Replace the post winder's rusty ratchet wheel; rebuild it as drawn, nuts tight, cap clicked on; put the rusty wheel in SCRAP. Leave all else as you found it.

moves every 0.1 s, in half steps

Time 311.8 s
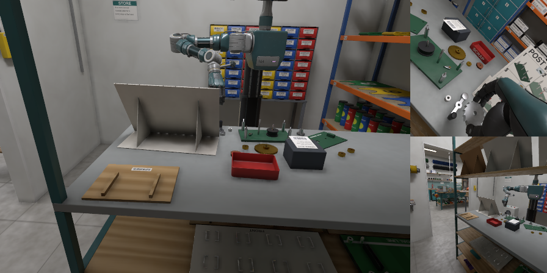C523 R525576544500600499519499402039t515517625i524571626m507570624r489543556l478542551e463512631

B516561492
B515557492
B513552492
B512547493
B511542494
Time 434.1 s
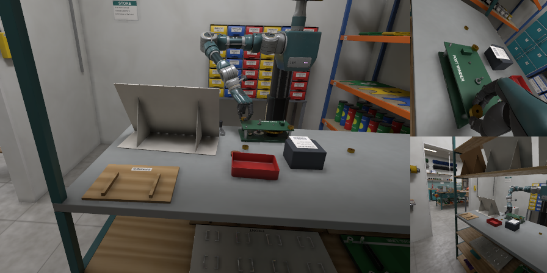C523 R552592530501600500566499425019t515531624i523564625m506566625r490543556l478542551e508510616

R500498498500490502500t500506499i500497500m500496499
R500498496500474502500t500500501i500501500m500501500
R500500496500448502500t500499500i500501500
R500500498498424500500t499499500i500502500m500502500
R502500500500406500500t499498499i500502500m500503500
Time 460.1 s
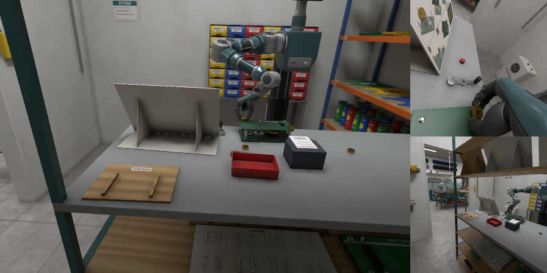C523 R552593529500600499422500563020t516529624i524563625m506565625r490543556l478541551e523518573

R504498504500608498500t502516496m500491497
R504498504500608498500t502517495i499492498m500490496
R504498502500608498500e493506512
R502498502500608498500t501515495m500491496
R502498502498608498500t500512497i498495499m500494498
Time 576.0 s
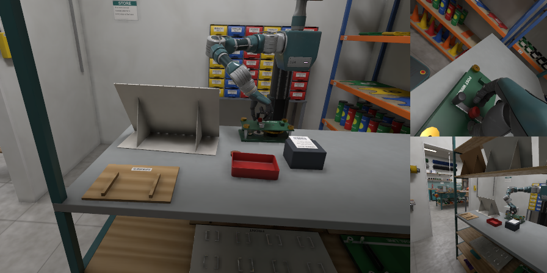C523 R569588517503600500600497505034t515522624i524571625m507572625r490539566l479539560e516514584

R502488502
R502474502t500497500i500503500m500502500
R502450500t500491500i500509500m500508500
R502434496500492500500t500486500i500514500m500513500
R501450484500456500500
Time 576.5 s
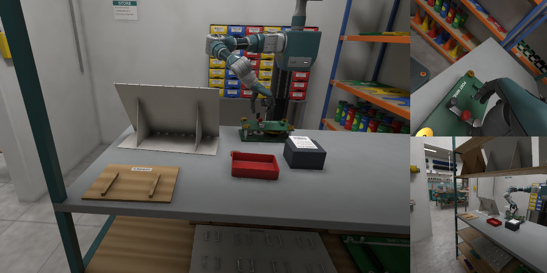C523 R568577516503600500599497511054t515512624i524582625m507582625r490540566l479539560e516512585

R502478470498418502500
R502496460498396502500e574500386
R502500458498390502500e588496384
R502498458498388502500
R502498460498388502500
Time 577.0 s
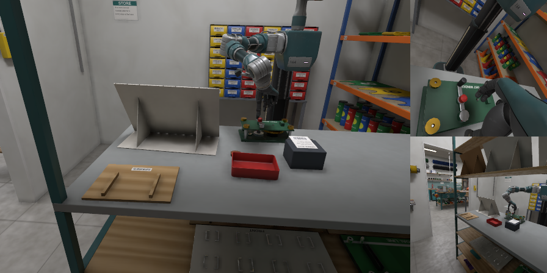C523 R568576505503600500551499586062t515508624i524585625m507585625r490540566l479539560e533511560

R500498460498388504500
R500498460498388504500e585484436
R500498458498388504500
R500498458498390504500
R498498458498390504500
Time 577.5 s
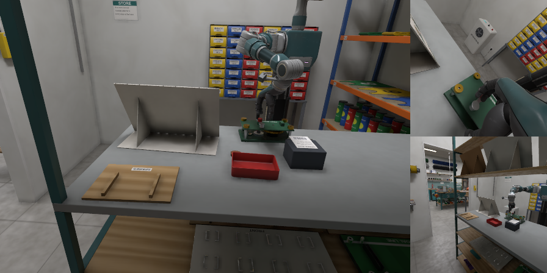C523 R568576494502600500456501590062t515508624i524585625m507585625r490540566l479539560e552508546

R498498458498388504500
R500498458498388504500
R500500458498388504500
R500500464498388502500
R499504472500390502500
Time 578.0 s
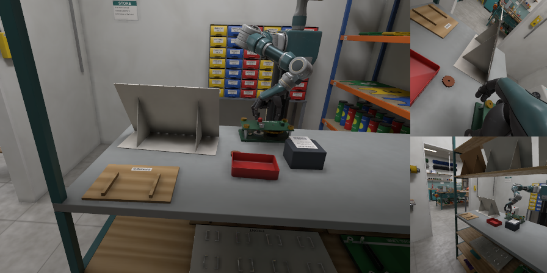C523 R567576483501600500401501512062t515508624i524585625m507585625r490540566l479539560e551502547

R501506486500400502500
R502508496498412502500e452484534
R504506502498436502500
R504502502498460500500
R504502502500482500500
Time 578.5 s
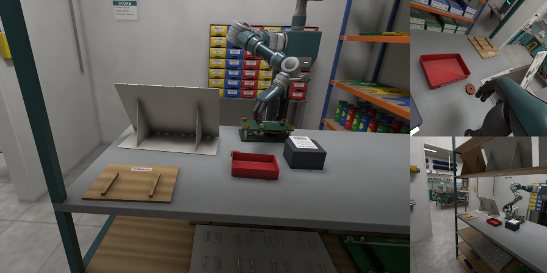C523 R567578482500600500411500455062t515508624i524585625m507585625r490540566l479539560e541498554

R502500502
hold
hold
B501499499
B507493496
B517483490
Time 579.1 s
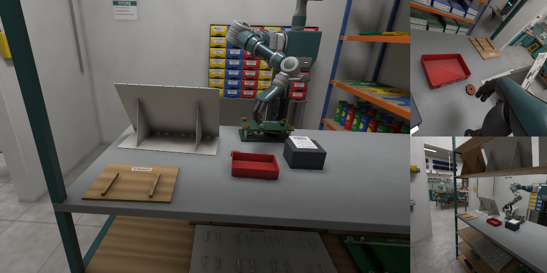C523 R566577481500600500411500455062t515508624i524585625m507585625r490540566l479539560e540498554

B529472483
B535465479
B536464479
B530470483
B519481489
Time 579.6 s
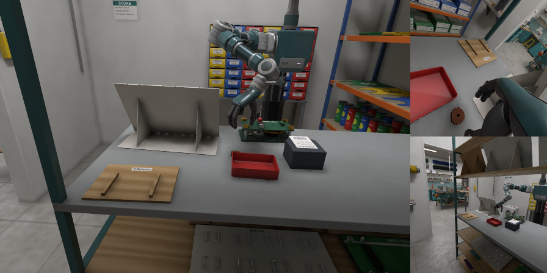C523 R539579468501600500408501461062t515508624i524585625m507585625r490540566l479539560e519499544

hold
hold
hold
hold
hold
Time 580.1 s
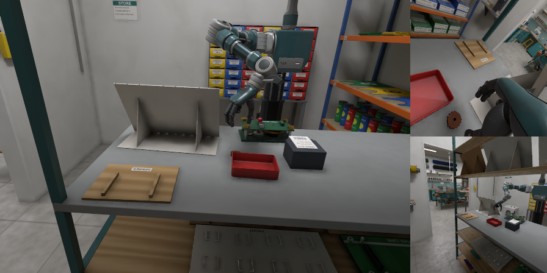C523 R538577469500600500408500461062t515508624i524585625m507585625r490540566l479539560e517498543

hold
hold
hold
R504504504
R502514504
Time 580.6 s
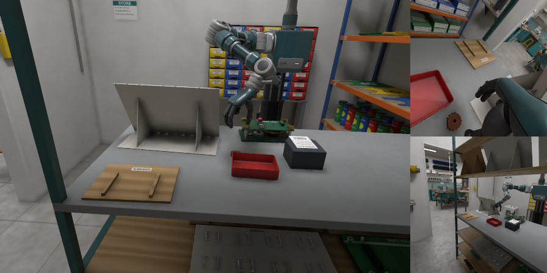C523 R537578468500600500408500461062t515508624i524585625m507585625r490540566l479539560e517499543

R502534504
R502550502
R502568502
R502574502
R502570504
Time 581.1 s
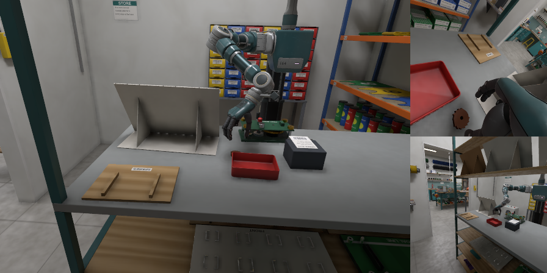C523 R537592468500600500408500461062t515508624i524585625m507585625r490540566l479539560e519506540

R500560502
R502542502
R502526502
R502510502
hold
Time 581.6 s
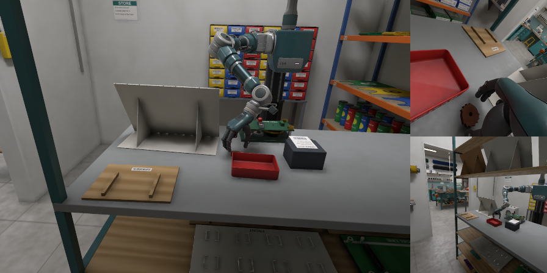C523 R537603468500600500408500461062t515508624i524585625m507585625r490540566l479539560e521511538

hold
R500504504500506500500
R500512504500512500500
R500522502500512500500
R500528502500510502500
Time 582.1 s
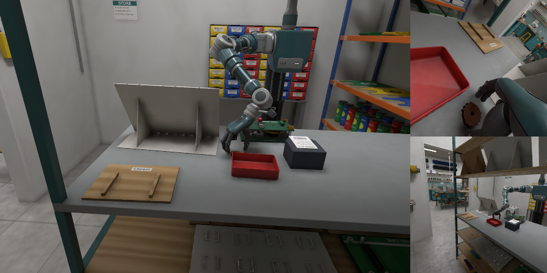C523 R537606468500600500405500468062t515508624i524585625m507585625r490540566l479539560e522513537

R500526502
R500518502
hold
R502502504
hold
Rm499501500
Rt500505500i500497500m499497500
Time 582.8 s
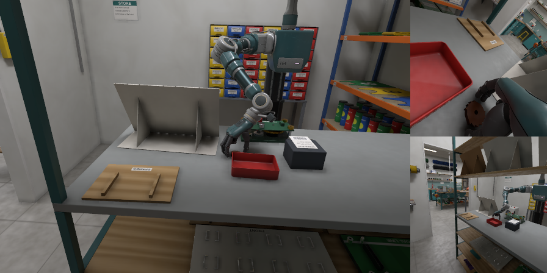C523 R537609468500600500405500469062t515508624i524585625m507585625r490540566l479539560e524516536

R502498502t500507500i500495500m500495500
Rt500506500i500495500
R500496502t500505500i500495500m500495500
Rt500504500i500495500m500495500
Rt500504500i500495500m500495500
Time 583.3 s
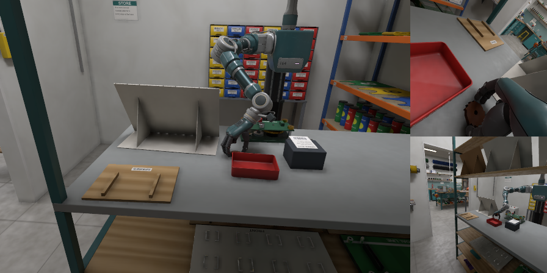C523 R536609468500600500405500469048t515515624i524578625m506578625r490540566l479539560e524516536

Rt500504500i500495500m500495500
Rt500504500i500495500m500495500
Rt501500500i500495500m500495500
Rt500501500i500499500m500499500
Rt501506499i500499499m500499499r500500499l500500499
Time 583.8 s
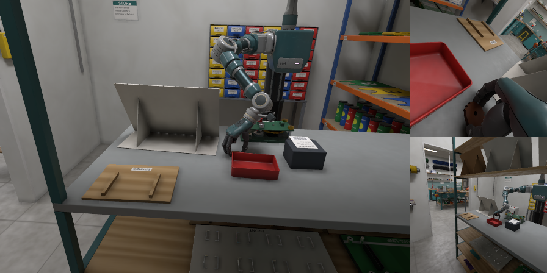C523 R536609468500600500405500469042t515516624i524573625m506573625r490540566l479539560e524516536

Rt501512498i499497499m500498499r500500497l500500497
Rt501514498i499495499m500496499l501500497
Rt500511498m500495498r500500497
Rt500512498i499493499m500493498r500500497l501501498
Rl501500498
R502492502r500500497l500500498
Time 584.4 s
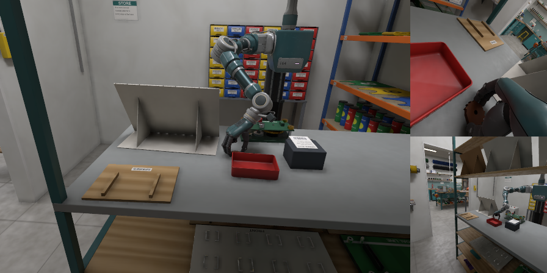C523 R536609468500600500405500469039t515519624i523573625m506573625r490540561l479540555e524516536

R502486504r500500497l500500498
R502478502
R502474502r500501497l500501498
R502466502
R502460502
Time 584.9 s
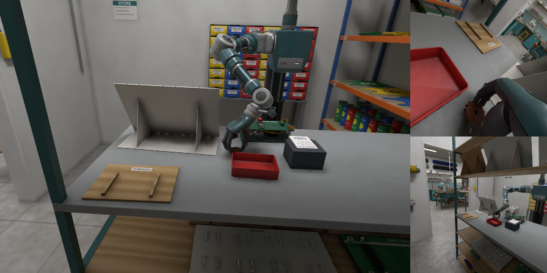C523 R536604468500600500405500469039t515519624i523573625m506573625r491541557l479541552e522513537

R502456502r499501499l500501499
R504458500
R508458494
R512462484500496498500i500494499m500494499r500502499
R519472468500490500500e520488486
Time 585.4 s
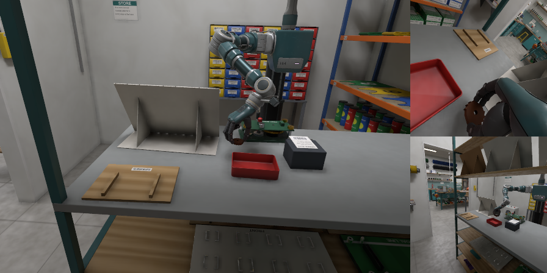C523 R537594466500600500405500468039t515519624i524573625m506573625r490542556l478542551e521508538

R525482453500484500500e531494477
R534490437500478500500
R538494427500476500500
R538496427498476502500
R534498435498478502500
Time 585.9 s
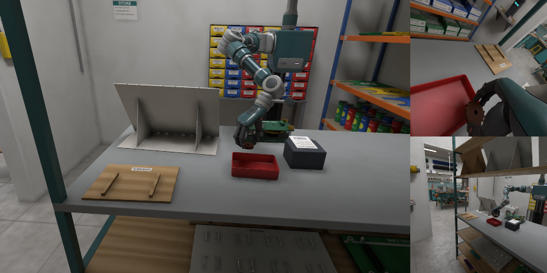C523 R546592450500600500413500451039t515519624i524573625m507573625r490543556l478542551e532509531

R529502449498482500500
R521508463498486500500
R512512482
R504512496
hold
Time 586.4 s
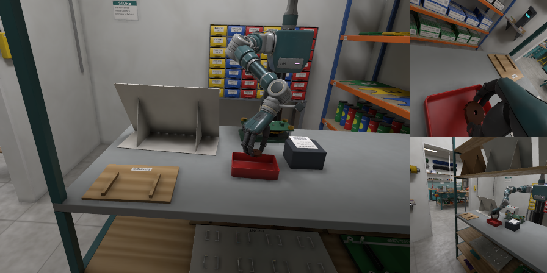C523 R550594441500600500418500443039t515519624i524573625m507573625r490543556l478542551e539513527

hold
R502498502
hold
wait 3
R502496504
hold
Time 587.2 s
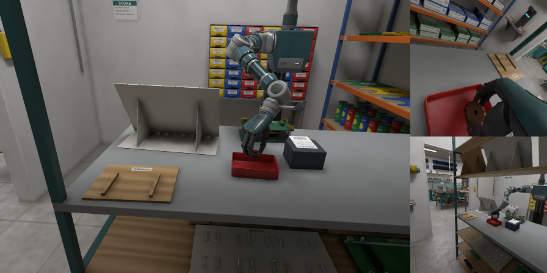C523 R550594441500600499418500443039t515519624i524573625m507573625r490543556l478542551e539513527

R502496504
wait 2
R502506502
R504516502
R504532502
R504542502
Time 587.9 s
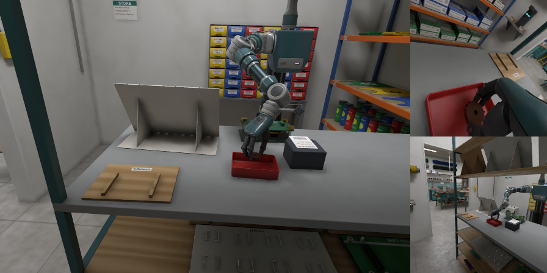C523 R550598441500600500418500443039t515519624i524573625m507573625r490543556l478542551e541515527

R504546502
R502538502
R502526502
R502516502t501509499i499495500m500495499
R502506502t500503500i500498500m500498500
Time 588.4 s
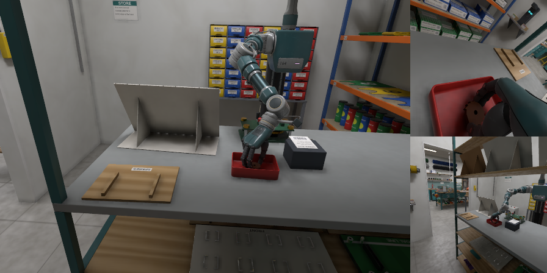C523 R550607441500600500418500443039t515519624i524573625m507573625r490543556l478542551e544521526

Rt500499500i500501500m500501500
Rt500499500
Rt500499500i500502500m500502500
Rt500498500i500503500m500503500
Rt500495500i500506500m500507500r500499501l500499501
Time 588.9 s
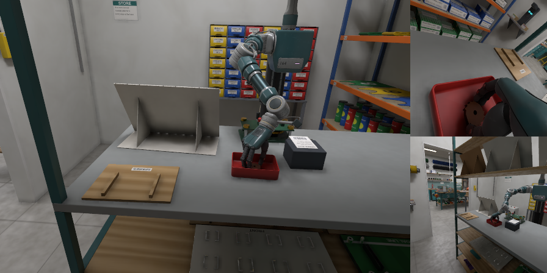C523 R550608441500600499418500443045t515516624i524576625m507576626r490543556l478542551e544522526

Rt500493500i500507500m500508500r500499502l500498504
Rt500495500r500498506l500499503
Ri499503500r500499504l501498503
Rr500499507l501499504
Rr500499505l501499504
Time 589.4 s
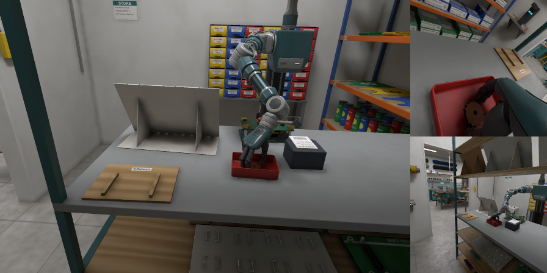C523 R550608441500600499418500443058t515510624i524583625m507583626r490541563l479539557e544522526

Rr500499503
Rr500500502
Rl500500501
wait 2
R502488502
R502472502
R502448504
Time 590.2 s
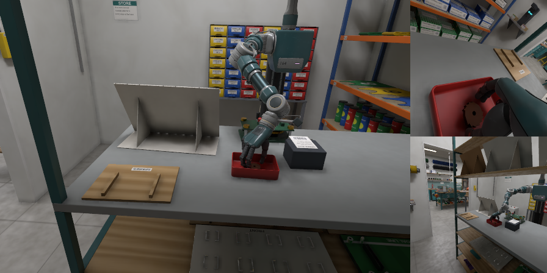C523 R551606441500600499418500443058t515510624i523583625m507583626r490540566l479539559e543520526

R500428504
R502416504
R502410504
R506408510
R512410520t500498500i500503500m500503500
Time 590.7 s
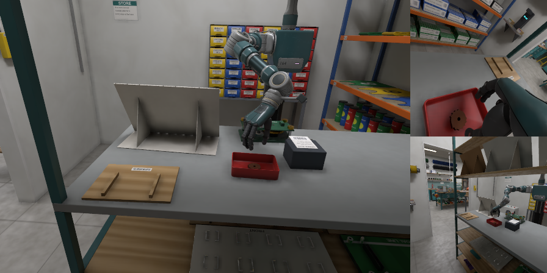C523 R551585441500600499418499443058t515510624i523583625m507583626r490540566l479539559e537507528

R527422541t500494500i500507500m500506500
R540438565i500506500
R548458583
R552472591e474468521
R550482587502500498500e482472516
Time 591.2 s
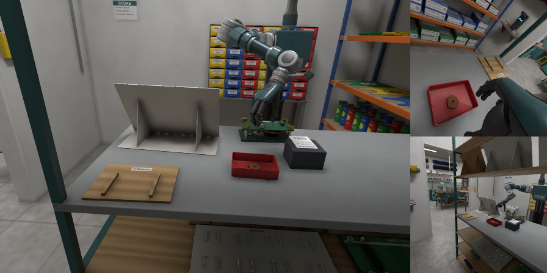C523 R560570458499600499418499443070t514505624i523589625m507589626r490540566l479539559e529496534

R546486575
R533490553
R521494534
R510498516
hold
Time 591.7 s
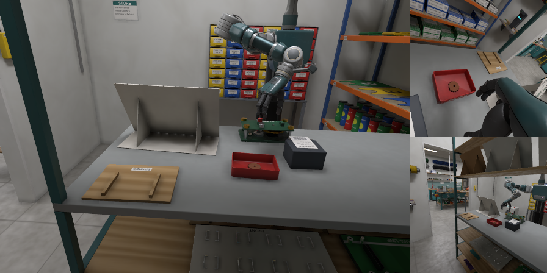C523 R567568470500600499418500443070t514504624i523589625m507589626r490540566l479539559e527492536

hold
R502498502
hold
hold
hold
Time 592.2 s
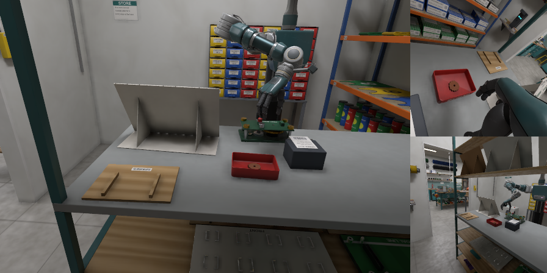C523 R567568470500600500418500443070t514504624i523589625m507589626r490540566l479539559e527492536

hold
hold
hold
hold
hold
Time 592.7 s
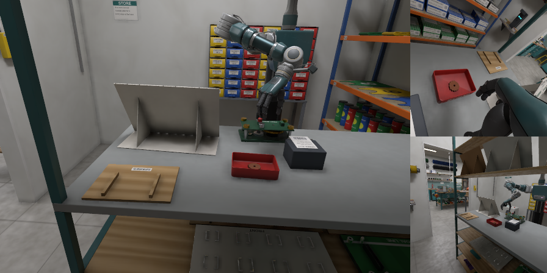C523 R567568470500600500418500443070t514504624i523589625m507589626r490540566l479539559e527492536

done
